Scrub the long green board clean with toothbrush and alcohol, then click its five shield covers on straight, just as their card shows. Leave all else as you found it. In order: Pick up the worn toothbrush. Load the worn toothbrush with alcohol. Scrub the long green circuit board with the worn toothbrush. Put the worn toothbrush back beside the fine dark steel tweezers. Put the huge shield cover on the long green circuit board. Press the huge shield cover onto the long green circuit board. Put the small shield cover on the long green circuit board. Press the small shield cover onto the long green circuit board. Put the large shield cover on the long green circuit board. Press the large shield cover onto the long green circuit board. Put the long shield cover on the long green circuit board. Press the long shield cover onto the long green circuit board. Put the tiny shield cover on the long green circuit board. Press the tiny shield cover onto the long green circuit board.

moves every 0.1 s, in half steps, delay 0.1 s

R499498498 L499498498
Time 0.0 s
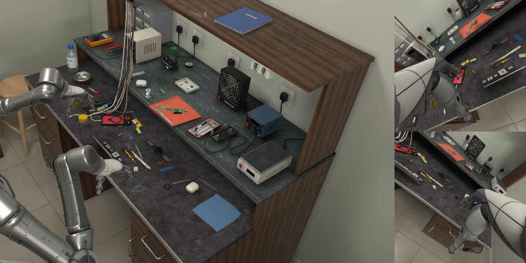C539 R444781512500600500574500568104t509490633i525612635m507613635r489613631e429788428 L393781620500600500426500432103t509510633i525388635m506387635r489387631e298776602

R497492499 L497492499
R497478499e501482502 L497478499e503480501
R497462499e501464502 L497462499e502462499
R499450498e501452502 L499450498e503452501
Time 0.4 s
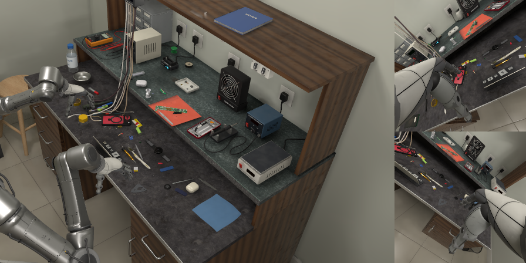C539 R444778512500600500574500568104t509490633i525612635m507613635r489613631e430786429 L393778620500600500427500432103t509510633i525388635m506387635r489387631e298775602

R499448498e503454503 L497448499e503454501
R499454498e501456502 L497452499e503456501
R497468499e496462495 L499468498e498462496
R497484499 L499486498
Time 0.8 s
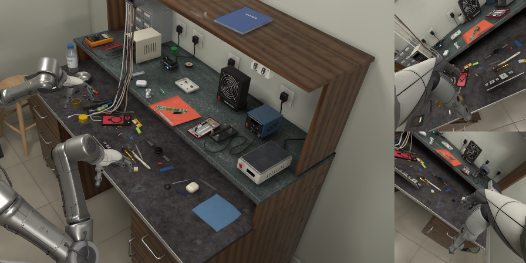C539 R444768512500600500574500568104t509490633i525612635m507613635r489613631e430777429 L393768620500600500426500432103t509510633i525388635m506387635r489387631e298765602

hold
hold
hold
hold
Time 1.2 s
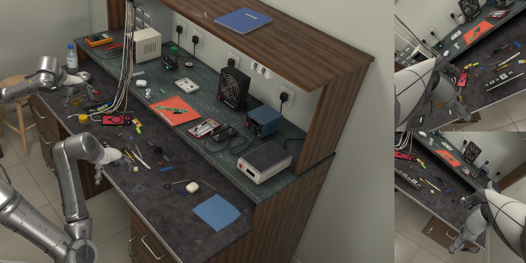C539 R444767512500600500574500568104t509490633i525612635m507613635r489613631e429774428 L393768620500600500426500432103t509510633i525388635m506387635r489387631e298762602

hold
Ri498500500m499491500r500498500
Ri496500500m498468493r499474500
Ri493500500m499444471r499442481
Ri494500500m501451453r500439454
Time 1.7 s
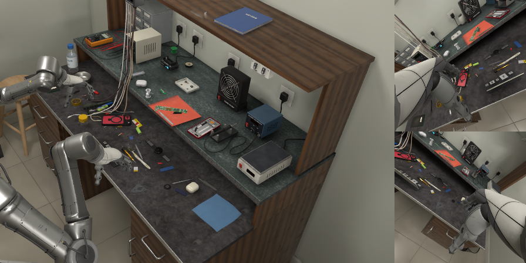C539 R444767512500600500574500568099t509490633i523612635m505598634r488604632e429774428 L393767620500600500426500432103t509510633i525388635m506387635r489387631e298762602

Rm504473457r501464445
Rr501490463
Rm500498492
Rm500499497r501500496
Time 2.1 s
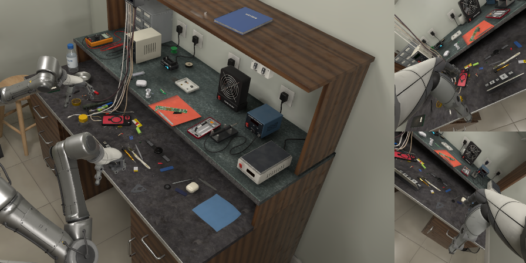C539 R444767512500600500574500568074t509490633i517612634m507548583r488543575e429774428 L393767620500600500426500432103t509510633i525388635m506387635r489387631e298762602

hold
Rt500502501i499498501
R496502502t501506501i499492501 L494498496496500495500t501496501i500504501m500504500r500504500
R492508506t502509501i500488501 L486498489489500490500t501493501i500507501m500507500r500507500
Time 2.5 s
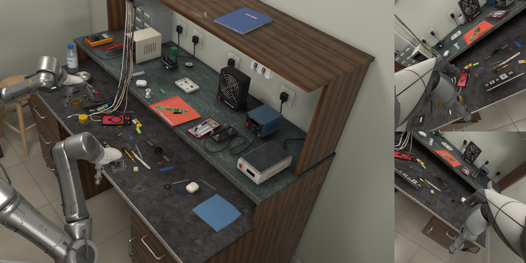C539 R444767512500600500574500568072t509491633i516611635m507547580r489543572e429774429 L393767620500600500426500432103t509510633i525388635m506388635r489387631e298762602

R483520515t501510500i500491500 L473500479477500480500t501491500i500509500m500510500r500510500
R475532523i500495499 L458500471465500468500t502491500i500509500m500510500r500510500
R469542528i500495499 L447504463457500460500t502490500i500510500m500510500r500510500
R466544531t500502499i500492496 L443506458453500456500t502490500i500510500m500510500r500510500
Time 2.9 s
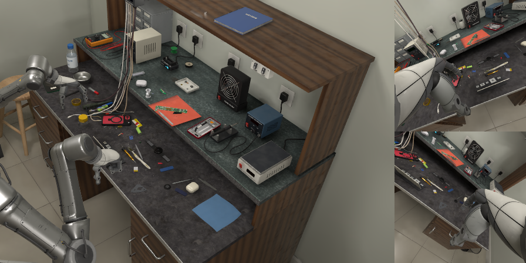C539 R440772516500600500574500568054t511503634i516598636m507547580r489543571e427776430 L387768614518597481426500432081t511498634i525400636m506400635r489400631e290768597

R466544531500498500500t501506499i500490492 L442508456450500455500t502490500i500510500m500511500r500511500
R466546531t502509496i500491490 L445508457450500455500t502490500i500509500m500511500r500511500
R468548530t502510492i500491492 L447510456450500455500t502490500i500510500m500511500r500510500
R468546530t503509490i501491496 L446510454450500455500t502490500i500510500m500510500r500510500
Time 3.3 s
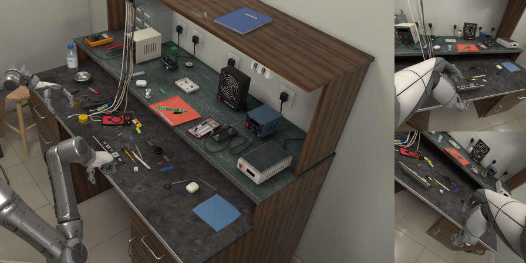C539 R433782522500600499573501568038t512511631i516584626m507547580r489543571e422781433 L377768604546574451426501432055t513485634i525413636m506414635r489414631e272781581

R468546530502500499500t502509493i501490499 L445512453449500455500t501491500i500511499m500510500r500510500e448542387
R466546531t502510496i501490500 L447512452449500455500t501491500i500507499r500510500
R468546530502498499500t502508499i501495500 L450512453450500455500t501492500i500506500m500505500r500505500
R470544529t501506500i501496500 L452512454453500456500t500497500i500504500m500504500r500504500
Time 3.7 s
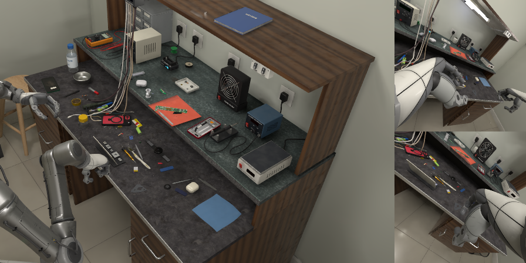C539 R426792529500600500573500568020t515523622i518572624m507547580r489543571e416784435 L366769594564534431427500432031t515473634i525425635m506425635r489427631e260790557

R475534523t500504500 L463510462462500465500i500501500m500501500
R483524515t501504500i500498500 L474508472473500475500t501491498i499505499m500503499r500501500e500510438
R490512507t501505500 L486504484484502485500t500499500i500501500m500501500e506506466
Rt500501500i500498500 Lt500496499i500502499m500502499
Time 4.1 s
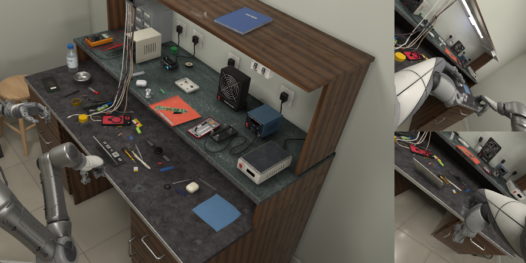C539 R422799534500600500572500569013t516529622i518569624m507547580r489543571e412787438 L359770587569502427427501431021t516467633i524430635m506429635r489429631e256793538

Rt500506499i501493498m500500498r500501498 L500500496t501488497i500507498m500505499
Rt501502500i499500500m500501500r500501500 Lt500502501i500499501m500500501
R499498498i499502500r500500501 Lm500498501
Rm500500501 L499498498
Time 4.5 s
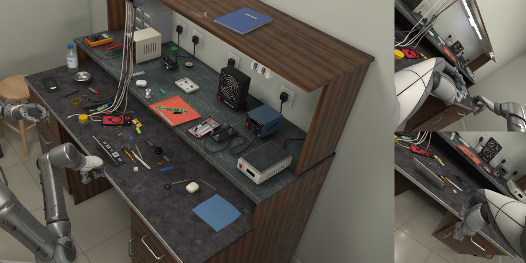C539 R421799534500600500572500569008t517533622i518567623m507547579r489544571e411787438 L359770587568500427427501432016t516464633i525432635m506431635r489429631e256794537

Ri500501500
L498496496
hold
R500498496
hold
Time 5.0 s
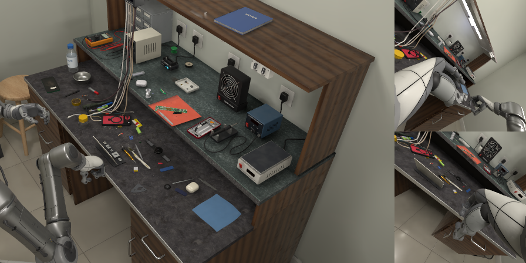C539 R421799534500600500572500569009t517533622i518569623m507547580r489543572e411787438 L359770587568500427427500432023t515469634i525429636m506429635r489429631e256794537

R499498498
B501500500
B505502499
B514504498
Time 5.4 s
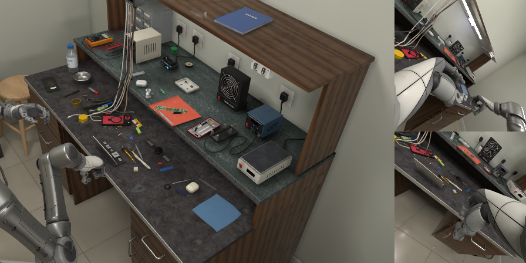C539 R421799534500600500572500569009t517533622i518569623m507547580r489543572e411787437 L359770586568500427427501432023t515469634i525429636m506429635r489429631e256794537

B524506497
B533509496
L503502503 B542512495
B549513494
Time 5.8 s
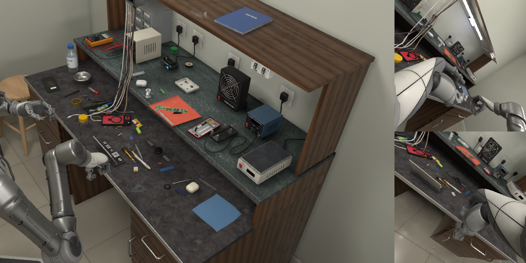C539 R427799541500600500573499568009t517533622i518569623m507547580r489543572e416787445 L365769594568500426426501432023t515469634i525429636m506429635r489429631e262794545

B555514493
B559516492
B562517492
B564517492
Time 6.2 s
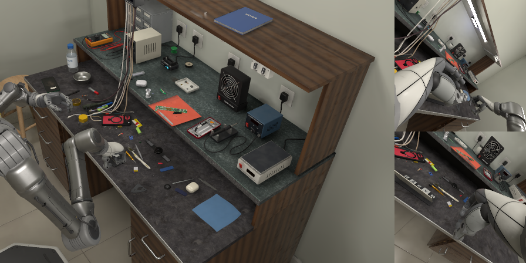C539 R441799558500600500574500567009t517533622i518569623m507547580r489543572e428787462 L380770612566500425425501434023t515469634i525429636m506429635r489429631e276794566

B564517492
B562517492
B559516492
L498496496500500500500 B554514493
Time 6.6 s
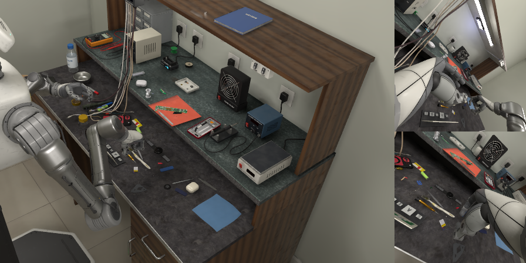C539 R458799579500600500576500565009t517533622i518569623m507547580r489543572e442787482 L398770634564500423423500436023t515469634i525429636m506429635r489429631e293794590

L498498496 B547513494
B540511495
B532509495
B523506497
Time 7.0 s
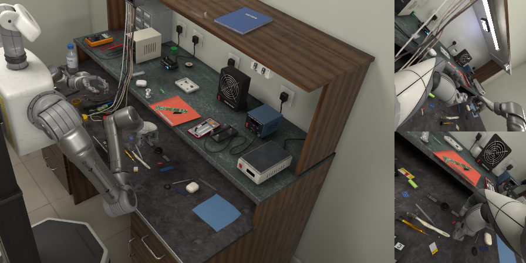C539 R471799594500600500577500564009t517533622i518569623m507547580r489543572e454787498 L413770650563500422422500437023t515469634i525429636m506429635r489429631e306794608

B513503498
hold
hold
hold
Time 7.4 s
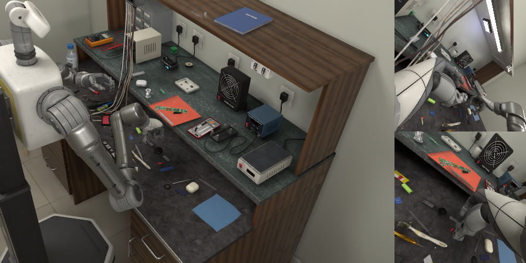C539 R475799598500600500577500563009t517533622i518569623m507547580r489543572e457787502 L417770655562500422422500438023t515469634i525429636m506429635r489429631e310794613

hold
hold
R494512496
R484528490
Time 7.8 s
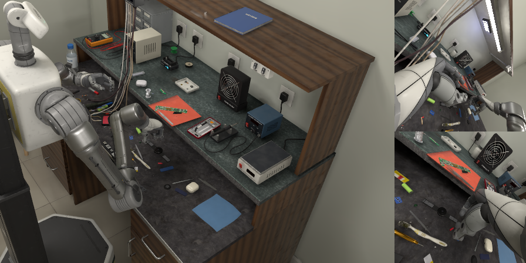C539 R475799598500600500577500563009t517533622i518569623m507547580r489543572e457787502 L417770655562500422422500438023t515469634i525429636m506429635r489429631e311794613

R472552482500498500500
R463574477500496500500
R464592479e459510450
R470596483500498500500e465508457
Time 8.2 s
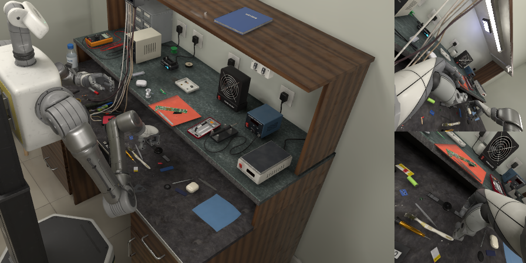C539 R470809595500600500577500564009t517533622i518569623m507547580r489543572e451789496 L417770655562500422422500438023t515469634i525429636m506429635r489429631e310794613

R484590490e472506469
R493576494e480504481
R499550498
R499524498
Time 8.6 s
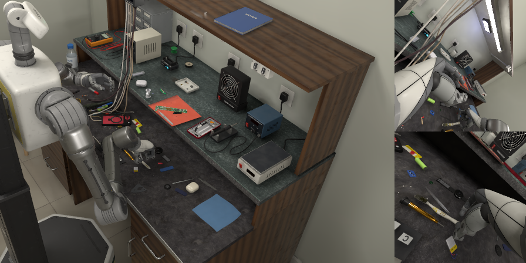C539 R466828593500600499576500565009t517533622i518569623m507547580r489543572e446791489 L417770655562500422422500438023t515469634i525429636m506429635r489429631e311794613

R499510498
R499504498
hold
hold
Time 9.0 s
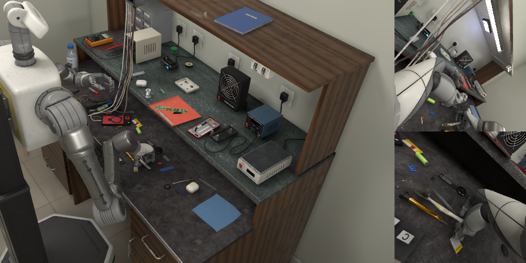C539 R466832593500600500576500565009t517533622i518568623m507547580r489543572e445791489 L417770655562500422422500438023t515469634i525429636m506429635r489429631e311794613

hold
hold
Ri499501501
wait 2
R500502500t500504500i500498501
R502502499t501505500i501496501
Rt501505500i501496501
R499502498t501505500i501495500
Rt501505500i500495500
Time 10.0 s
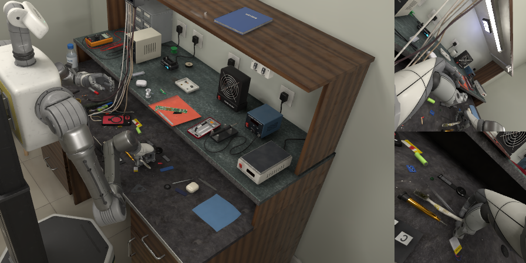C539 R467832593500600500576500565003t517537622i519565624m507547580r489543572e445791489 L417770655562500422422500438023t515469634i525429636m506429635r489429631e311794613

Rt501505500i500495500
Rt500503499i500498499r500500499
Rt500506497i501494497m500500497r500500497
Rt501509495i502491495
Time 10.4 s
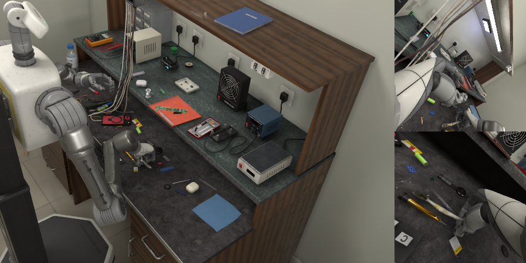C539 R467832594500600500576500565000t518540623i519563624m507547580r489543572e445791489 L417770655562500422422500438023t515469634i525429636m506429635r489429631e311794613

Rt501509496m500500496r500500497
Rt500509497i501491496m500500497r500500497
Rt500509497m500500497r500500497
R499498498t500509497m500500497r500500497
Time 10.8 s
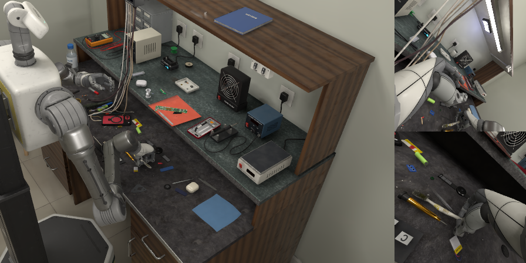C539 R467832593500600500576500565000t518541622i519562623m507547575r489544567e445791489 L417770655562500422422500438023t515469634i525429636m506429635r489429631e311794613

R499484498t500509497m500500497r500501497 L506498493
R499464498t500509497m500500497r500501497 L514498487499500498500
R498432501503500501500t500509497m500500497r500501497 L526496479497500497500
R499406503507500506500t500509496m500501497e522494514 L538496472497500497500
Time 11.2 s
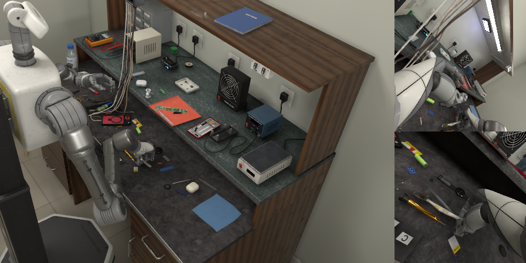C539 R467829593500600500576500565000t518541622i519562623m507547571r489544563e445791489 L418770654562500422422500438023t515469634i525429636m506429635r489429631e311794613

R500398513522502519500t500509496r500501498e520494506 L544496466497500497500e518504496
R500404524537502533500t500509496m500501498 L545496464497500497500e507502506
R496422530550504545500t500509497r500502499 L545496464497500497500e510502502
R494436534556504549500t500509497 L546494466497500497500e514502502
